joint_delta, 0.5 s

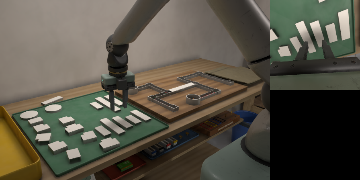R joints -27 33 -10 104 8 44 27, 524 163 85, 0 0 -100, -25 -97 0, 37. Torso joints 515. Camera -166 642 477, 72 -58 -37, -63 -78 1

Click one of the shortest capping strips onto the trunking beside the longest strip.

R452551545461473487465500
